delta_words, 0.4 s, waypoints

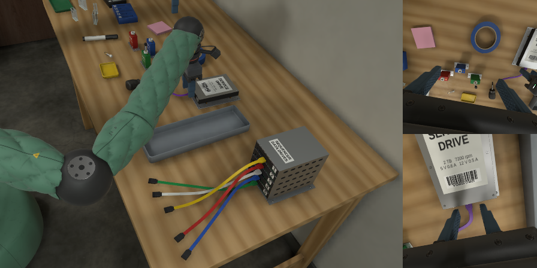R 15 700 858, 5 100 2, 39 0 -92, 40. L -67 522 1102, 0 100 0, 36 0 -93, 110. Camera 737, 6 73 68, 100 -8 0

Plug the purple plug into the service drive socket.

R left 12 up 64 near 4 tipaway 0 L away 1 tipaway 0
